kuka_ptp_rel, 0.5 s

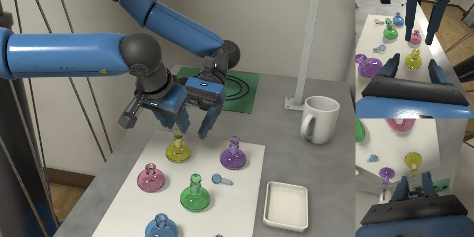R joints -16 -13 104 26 -75 -62, 372 -34 905, 13 48 -87, -96 27 0, 37. L joints -3 7 60 57 -89 63, 384 14 867, -24 -83 -50, -96 28 0, 76. Torso joints 830. Base. Camera 576 -736 1344, -23 83 -51, 96 27 0

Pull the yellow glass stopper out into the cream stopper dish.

R: PTP_REL {A1 -1.10, A2 0.82, A3 -4.66, A4 0.23, A5 3.94, A6 -0.76}
L: PTP_REL {A1 -4.87, A2 3.35, A3 -12.20, A4 2.73, A5 8.47, A6 -5.70}
L: GRIP(36.0)
